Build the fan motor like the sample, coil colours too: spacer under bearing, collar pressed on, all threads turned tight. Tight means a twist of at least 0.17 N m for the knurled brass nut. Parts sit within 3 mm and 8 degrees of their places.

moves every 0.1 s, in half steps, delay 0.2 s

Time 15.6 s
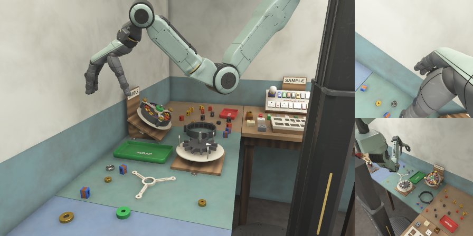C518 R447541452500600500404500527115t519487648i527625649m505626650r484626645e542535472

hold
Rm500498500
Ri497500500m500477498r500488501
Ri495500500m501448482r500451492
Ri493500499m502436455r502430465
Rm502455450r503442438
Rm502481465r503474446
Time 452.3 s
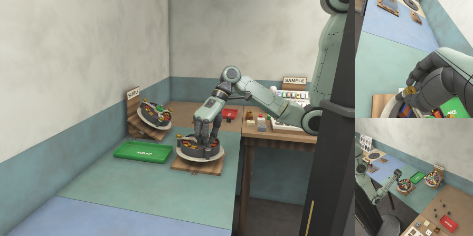C518 R532593468496600501425498434015t518536649i531571649m508570650r486552567e627571466

R503508500
R502506501
R500506500
hold
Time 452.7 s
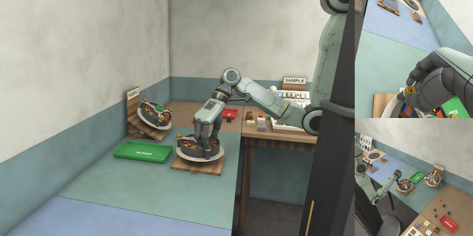C518 R532595468496600501425498434015t518537649i531571649m508570650r486552567e628571465

R500504500500520500500
R500504500498548499500
R500504500497566500500
R502504501499568502500t502509498
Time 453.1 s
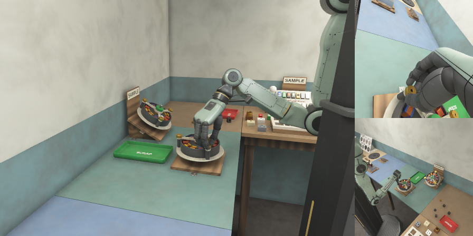C518 R532595468497600501415498447015t518537649i531571649m508570650r486552567e632571464

R502504501499564502500
R500504500499560502500
R500504500499552502500
R500504500499532502500
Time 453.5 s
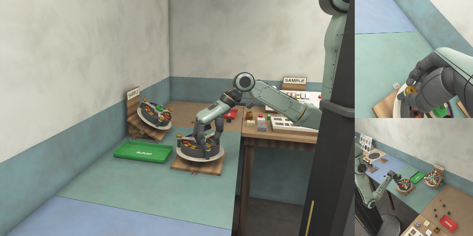C518 R532595468497600501400497493015t518537649i531571649m508570650r486552567e643570462

hold
hold
R500500500
hold
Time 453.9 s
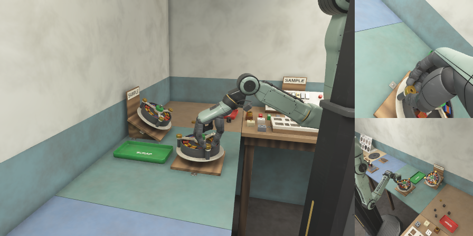C518 R532595468496600501400496507015t518537649i531571649m508570650r486552567e644570463

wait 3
Rt501505499i499497499m500497499
Rt500501500i500499500m500499500
Rt500499500i500501500m500501500
hold
Rt500499500i500501500m500501500
Rt500499500i500501500m500501500
Rt500495500i500505500m500505500
Rt501495499i500508500m500511499r500498505
Rt501497499i499506500m500509499r500497508
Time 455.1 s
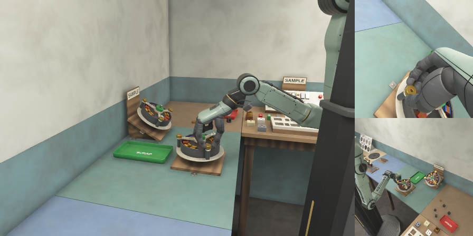C518 R532596468496600501400496507020t518534649i532573650m508572650r486552567e645570463

Rt501500500m500504500r500498509
Rr500499507
Ri500501500r500500505
R500502500500494497500t501501500
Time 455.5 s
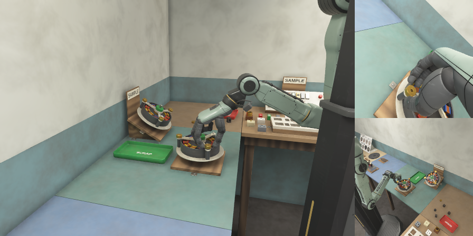C518 R532596468496600501400496507031t519530649i531580650m508582650r486549576e645570463

R500506500499480494500
R498506499499464494500
R498502499501448496500
R494500505500446497500
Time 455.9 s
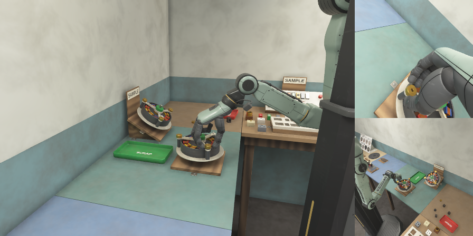C518 R532596468499600500400499497031t519531649i531581650m508581650r486549579e641570463

R472500517498468499500
R464500510
R492500468
R526498439
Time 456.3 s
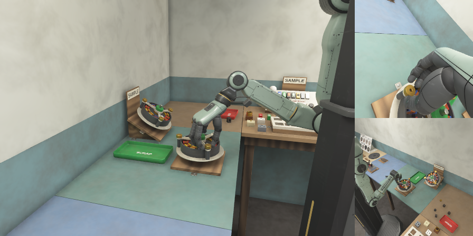C518 R528597470500600500406500467033t519529649i531581650m508581650r486549579e631571464

R558500461t507509499
R557500508t506511499
R517500561t501502500
R472502577
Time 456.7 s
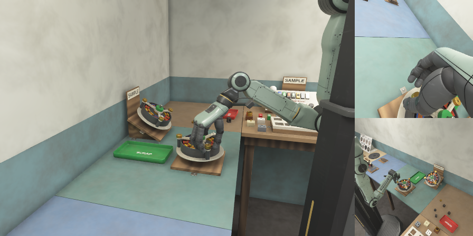C518 R535597463500600500406500467030t519532649i531581650m508581650r486549579e641570462

R447504540t499498500m499490497
R447502487i498494499m500496499
R485498441m500499500
R528498428i500499500
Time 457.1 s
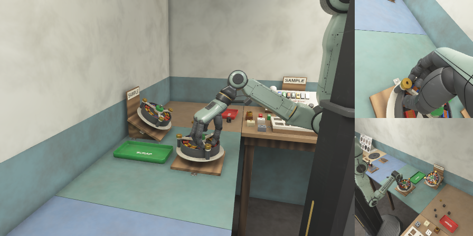C518 R529597473500600499406500467030t520532649i531582650m508580649r486549579e631571464

R557498458t508505500m500501500
R556498510t507509499
R515502562t502502500
R472504577t500501500
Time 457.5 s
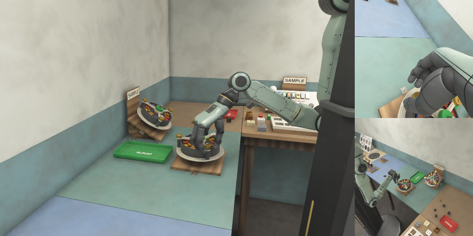C518 R535596463500600500405500467031t519531649i531580650m508580650r486549579e641570462

R447504540t499499500m498490498
R449502488m499497499
R485498441
R526498429m500501500
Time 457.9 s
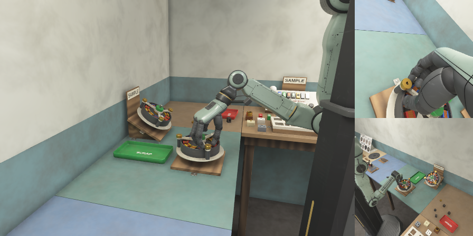C518 R529597473500600499405500467030t520532648i531581650m508580650r486549579e631571464

R557498458t508506500
R556500510t507509500
R515502562t502502500
R472502577t499500500
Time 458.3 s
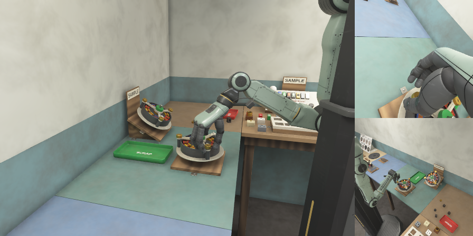C518 R535596463500600500405500467031t519531649i531580650m508581649r486549579e642570462

R447504540t499499500m499490498
R449502488m500497499
R485498441m500499500
R526498429m500501500
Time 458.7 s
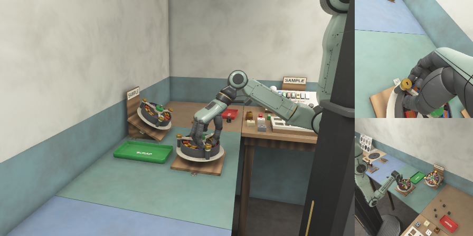C518 R529597473500600499405500467030t520532649i531581650m508580649r486549579e631571464

R556498460t508506500
R554500511t507509499
R515502562t501502499
R473502578t499500500
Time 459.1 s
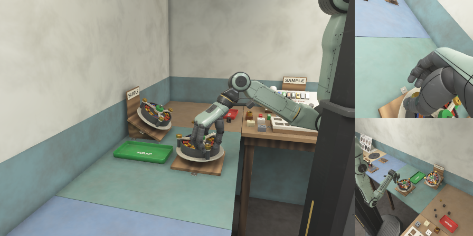C518 R535596463500600500405500467031t519531649i531580650m508581649r486549579e641570462

R447504540m499490498
R447502487m500497500
R485498441
R526498429m500501500
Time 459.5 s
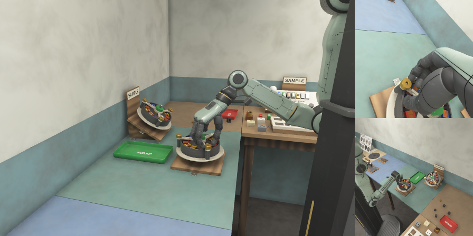C518 R529597473500600499405500467030t519532649i531581650m508580649r486549579e631571464

R556498460t509505500
R556498510t508509499
R515502562t502502499
R472504577t499500500
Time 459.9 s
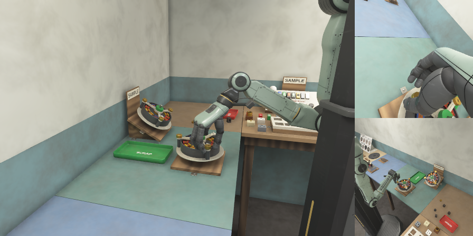C518 R535596463500600500405500467031t519531649i531580650m508581649r486549579e641570462

R447504540m499490498
R449502488m500497499
R485498441m500499500
R526498429m500501500
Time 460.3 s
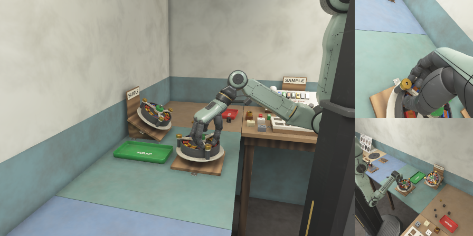C518 R529597473500600499405500467030t519531649i531581650m508580649r486549579e631571464

R558498461t509506500
R556498510t508509499
R515502562t502502499
R472502577t499500500m500497500
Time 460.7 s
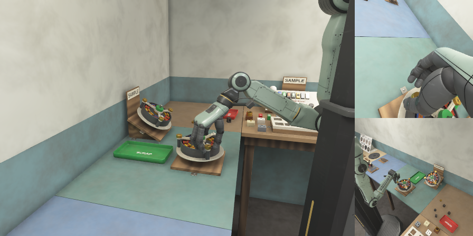C518 R535596463500600500405500468031t519531649i531580650m508581649r486549579e642570462

R447504540m499490498
R449502488
R485498441m500499500
R519498432m500501500
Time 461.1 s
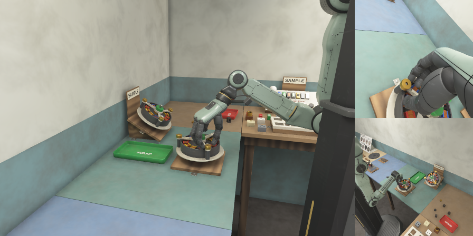C518 R529597473500600499405500467030t519532649i531581650m508580650r486549579e631571464

R533500467t508505500
R524500508t508510499m500501500
R507500528t502503499
R495502526
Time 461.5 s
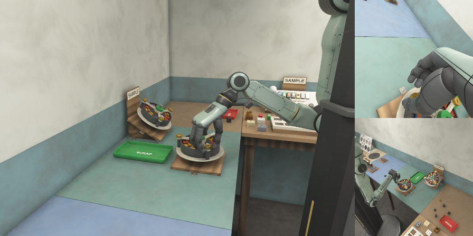C518 R532596464500600500405500468031t519530649i531580650m508581650r486549579e638571463

R496500515t499499500
hold
hold
hold
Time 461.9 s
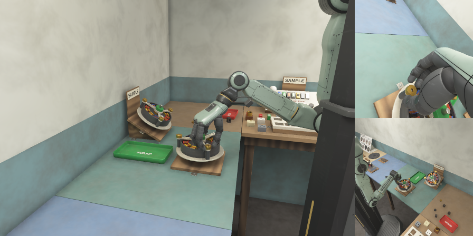C518 R532597468500600500405500468029t520532648i531580650m508581650r486549579e636571463

R477500513
R461498515
R484498478
R519500442
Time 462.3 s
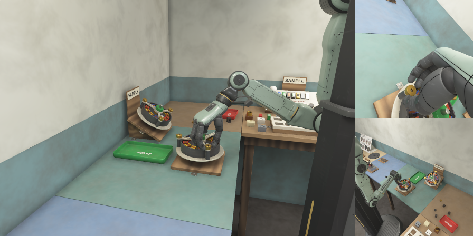C518 R529596470500600500405500468032t519530649i531580650m508581650r486549579e632571464

R551500456t506507500
R561498496t507511499
R527500551t502503500
R480502578t499500500
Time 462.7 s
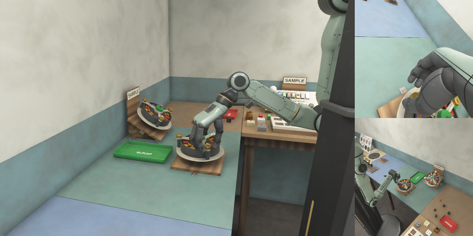C518 R535596463500600500405500467031t519531649i531580650m508581650r486549579e641570462

R448504551m498490498
R443502499t499499500
R477500447m500499500
R516498427
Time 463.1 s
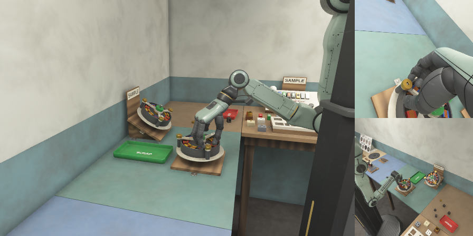C518 R529596473500600499405500467030t519532649i531581650m508581650r486549579e632571464

R533498457t507503500
R526498502t509509499
R509502527t502503500
R497502528t500501500
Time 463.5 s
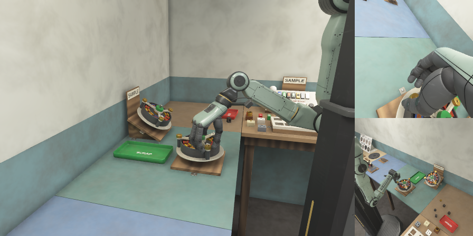C518 R532596464500600500405500468031t519530649i531580650m508580650r486549579e637571463

R496500515t499500500
R500500503
hold
hold
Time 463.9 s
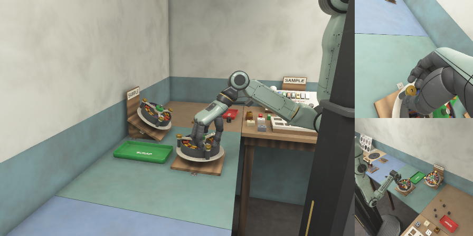C518 R532596468500600500405500468029t520532648i531580650m508580650r486549579e636571463

R499496502t499498500i500502500m500503500
R499490502t499497500i500503500
R500468503m500503500
R500448510500502500500t500498500
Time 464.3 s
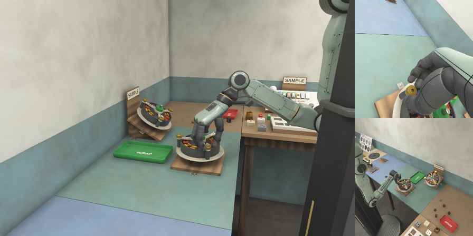C518 R532596468500600500405500468032t520531648i531581650m508582650r486549579e636571463

R492442540500508500500
R487450573500514500500
R483466595500518500500
R483484605501520498500
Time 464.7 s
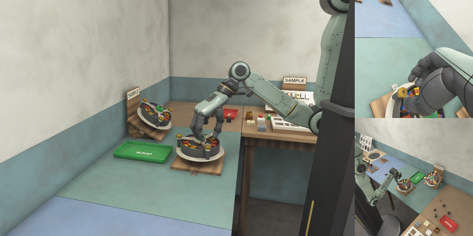C518 R531585474500600500404500472036t519529648i531583650m508584650r486549579e628571465

R483496605501522498500
R483498605500522500500
R483500605502522501500
R483502608503522500500
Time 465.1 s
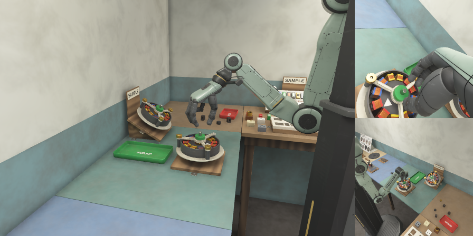C518 R527582497500600499401500487036t519529648i531583650m508584650r486549579e619570471

R484502606501520498500
R484500606503520500500
R489500607503520500500
R491500607502520501500
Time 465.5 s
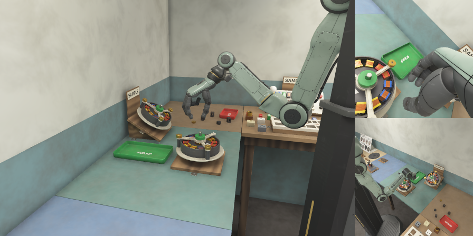C518 R524582521500600499400500503036t519529648i531583650m508584650r486549579e611568481

R491500607502518501500
R493500608503518500500
R499500607503518500500
R501500607503516500500
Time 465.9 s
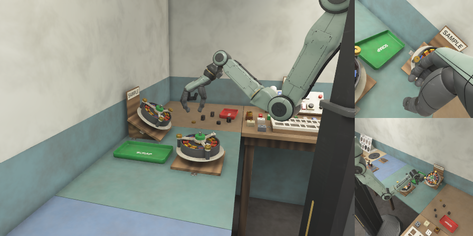C518 R522582545500600499401500517036t519529648i531583650m508584650r486549579e605564492

R503500608503516500500
R506500608502516501500
R510502606502514501500
R511502604503512500500
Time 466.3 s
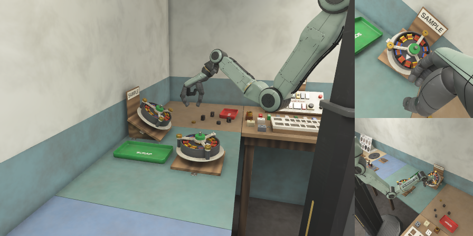C518 R523582568500600499404501529036t519529648i531583650m508584650r486549579e601558504

R513504605503512500500
R513512605502514501500
R511532597502512501500
R510554586503510500500
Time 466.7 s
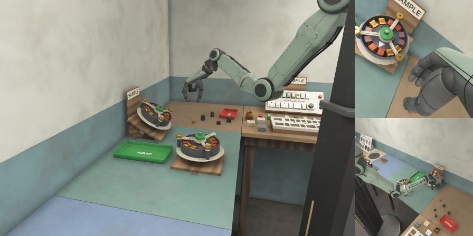C518 R525582592500600499408501538036t519529648i531583650m508584650r486549579e599549518

R507578563503508500500
R504590538504506501500
R502580517
R499558504
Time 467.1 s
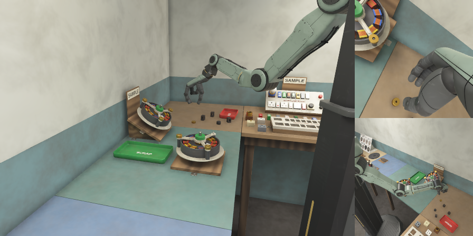C518 R528596609500600498411501545036t519528648i531583650m508584650r486549579e598544525

R498532499
R498512496
hold
R498500499500500500500
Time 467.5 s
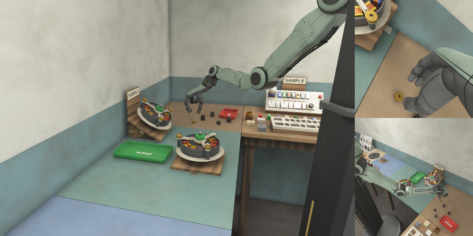C518 R528606610500600500411500546036t519528648i531583650m508584650r486549579e598543525

R500500500
R500504500
R498526499
R497548500
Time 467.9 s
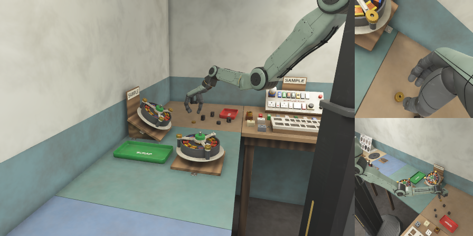C518 R528606610500600500411500546036t519528648i531583650m508584650r486549579e598544525

R497554500
R499548502
R500540500
R500530500
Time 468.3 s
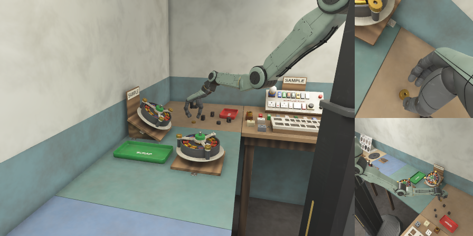C518 R527616610500600500411500545036t519528648i531583650m508584650r486549579e597541527

R500516500
R500504500
hold
hold
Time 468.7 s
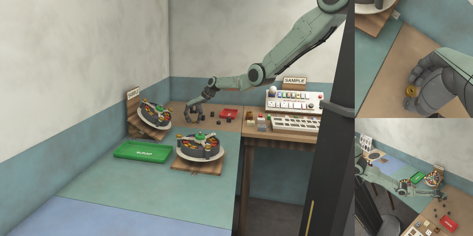C518 R527621610500600500411500546036t519528648i531583650m508584650r486549579e596540529

Rt500503500i500497500m500497500
R501502498t500505500i500496500m500495500
Ri500496500m500495500
R500502500t500505500i500496500m500495500
Rt500504500i500496500m500495500
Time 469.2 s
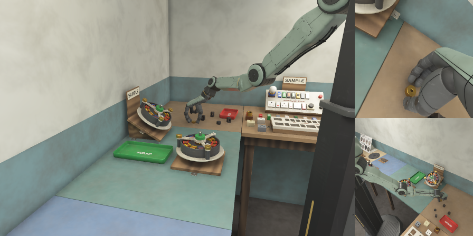C518 R527621610500600500411500546031t519530649i531580650m508580650r486549579e596540528

Rt500504500i500496500m500495500
Rt500505500i500496500m500495500
Rt500505500i500496500m500495500
Rt500506500i500496500m500495500
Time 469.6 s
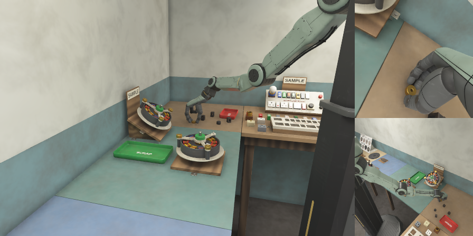C518 R527621610500600500411500546022t519534649i531575650m508574650r486549579e596540528

Rt500502499i500495500m500500499
R499498502i500498500m500501499
R498490499t500507498m500497499
R500470493t501511498i499498499m500494499r500500497
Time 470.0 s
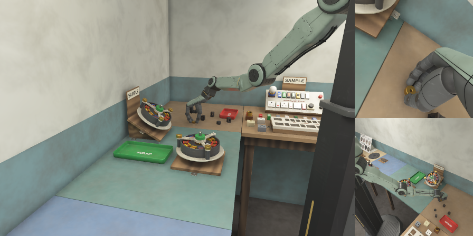C518 R527621610500600500411500546017t519535649i531571650m508572650r486549579e596540528

R502452484t501509499m500495499
R506452466i499496498r500500496
R508464450t501509498m500495498r500500497
R509470442t501510497i499495498r500500497
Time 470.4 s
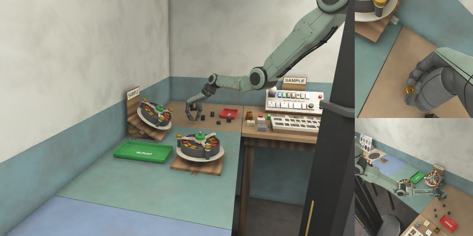C518 R527614608500600500411500546016t519537649i531572650m508571650r486549577e599546522

R509472432i499496499m499494498r500500497
R511474420r500501497
R512474411r500501497
R515472405
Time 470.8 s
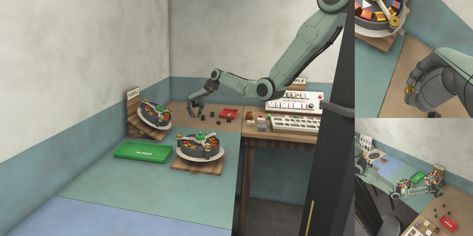C518 R529608596500600501411499546015t520537649i531572650m508571650r486549573e603554512

R515474401i499495498m500495497r500501497
R515474401
R514474400
R513474401t500510498r500501499
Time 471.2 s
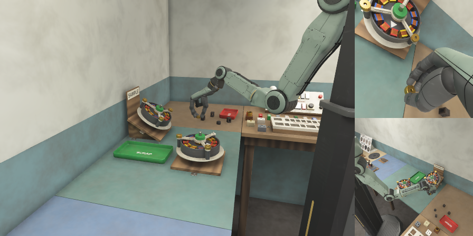C518 R533601573500600501411499546015t520537649i531572650m508570650r486550569e611565492

R514474403
R515474401
R514474400
R513474401
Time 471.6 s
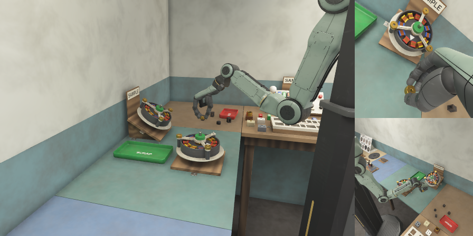C518 R536594551499600501411499546015t520537649i531572649m508570649r486552568e618569479

R513474401
R514476403
R513478404
R512482409
